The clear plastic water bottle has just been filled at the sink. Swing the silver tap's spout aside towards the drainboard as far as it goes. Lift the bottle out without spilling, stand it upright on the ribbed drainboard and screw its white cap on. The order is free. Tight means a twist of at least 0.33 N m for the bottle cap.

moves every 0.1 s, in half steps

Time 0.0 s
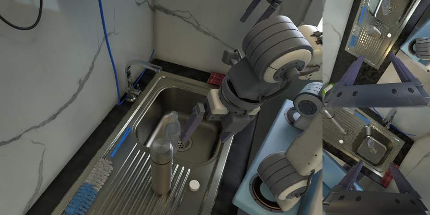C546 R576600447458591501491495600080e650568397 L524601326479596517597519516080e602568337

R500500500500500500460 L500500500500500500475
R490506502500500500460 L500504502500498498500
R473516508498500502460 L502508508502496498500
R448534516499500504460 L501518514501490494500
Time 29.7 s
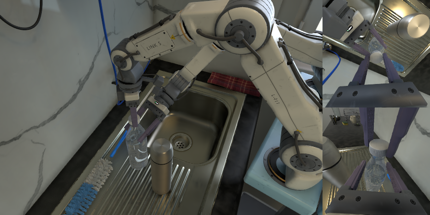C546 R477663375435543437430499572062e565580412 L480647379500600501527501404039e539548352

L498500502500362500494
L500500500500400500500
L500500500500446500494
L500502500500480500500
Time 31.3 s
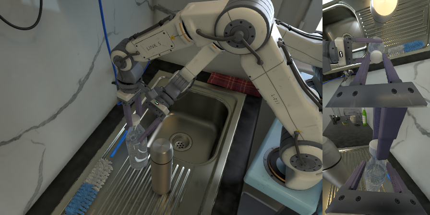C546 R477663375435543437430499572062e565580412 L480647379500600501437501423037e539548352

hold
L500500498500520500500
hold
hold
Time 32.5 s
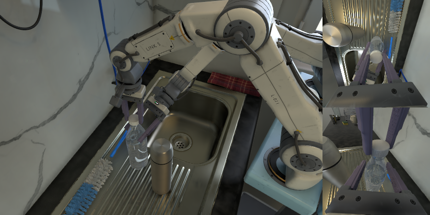C546 R477663375435543437430499572062e565580412 L480647378501600501406500535037e539549352

hold
L498500498500520502500
hold
hold
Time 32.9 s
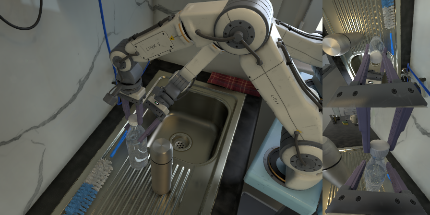C546 R477663375435543437430499572062e565579412 L480647378501600501413500549037e539549352

hold
L498500498498546502500
L496502499498592502500
L496502501498628502500
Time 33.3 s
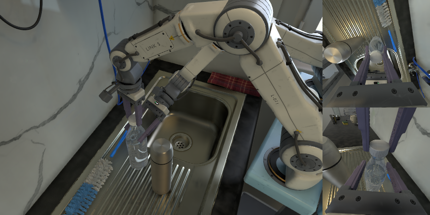C546 R477663375435543437430499572062e565579412 L480647378501600500431500573037e539549352

L496502501500640502500
L496502501500644502500
L498502500500638502500
L498500500500602502500
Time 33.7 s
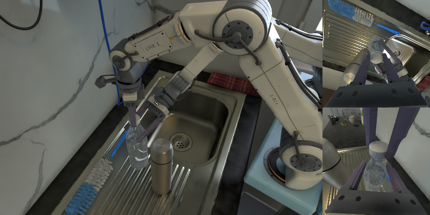C546 R476663375434543438432499573061e565579412 L479647379501600501501499600037e538549352

R504504501502496498505 L498500498
R505506503
hold
hold
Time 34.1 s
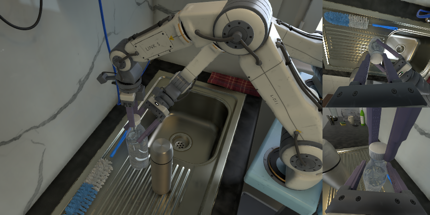C546 R476663375433543439433499574063e565579411 L479647379500600501515499599037e538549352

R505506503502494498505
hold
hold
R505506505502494498505
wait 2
R505506505502494498516 L499500496498508500518
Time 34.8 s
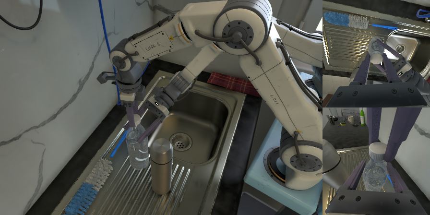C546 R476663375433544440432499574078e565579411 L479647379500600501516499599038e538549352

hold
L500498500
hold
R505496505 L498490502
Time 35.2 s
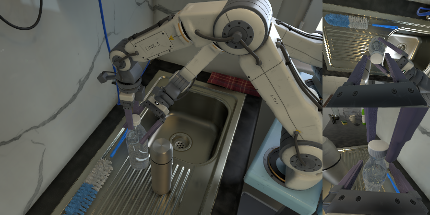C546 R476663376435544438431499572080e565579412 L479647379500600500519500598055e539549352

R515490513 L498476500
R531480528 L502454498500498500500
R544470543 L508430492500492500500
R558464557 L517420484500484500500
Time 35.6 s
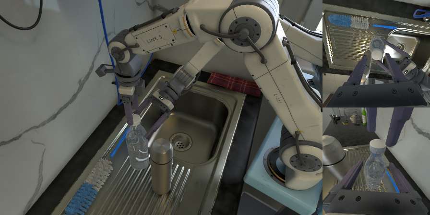C546 R482660381435544438431499572080e567575414 L480639378500600500517500599055e541547351

R566462565 L527428474500476500500
R565464561 L530444469500472500500
R557472553 L528460471500472500500
R541480536 L522474479500480500500
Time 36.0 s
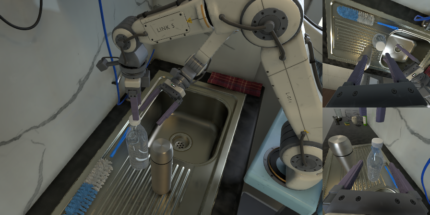C546 R492655390435544438431499572080e573567421 L484630373500600500502500600055e548542347

R523490521 L514486489500488500500
L505494495
hold
hold
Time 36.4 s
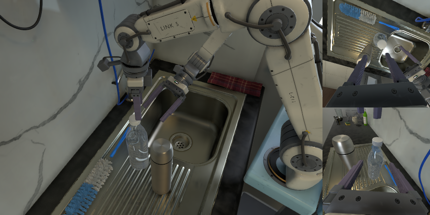C546 R494654392435544438431499572080e575565422 L485629372500600500498500600055e550540346

hold
hold
hold
hold
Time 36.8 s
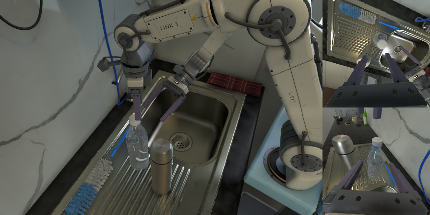C546 R494654392435544438431499572080e575565422 L485629372500600500498500600055e550540346

hold
hold
hold
hold
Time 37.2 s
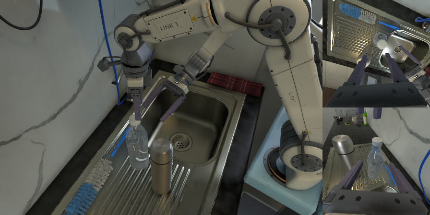C546 R494654392435544438431499572080e575565422 L485629372500600500498500600055e550540346

done
